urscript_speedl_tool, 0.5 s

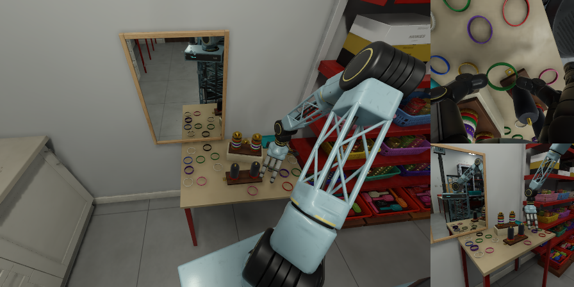R 332 851 677, -1 100 -1, -50 -1 -87, 48, tips 0 -37 161, 30 113 166, 0 34 162, -30 114 166. Base. Camera 956, 0 71 71, 100 0 0

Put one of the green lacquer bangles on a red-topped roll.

speedl(in_tool([-0.131, 0.098, -0.122, 0.00, -0.01, 0.13]), a=5)
rq_move(200)
set_thumb([0.000, 0.008, -0.003])
set_index([0.000, -0.007, 0.005])
set_middle([0.000, -0.010, -0.005])
set_ring([0.000, -0.001, 0.001])
set_base([0.000, 0.000, 0.000])
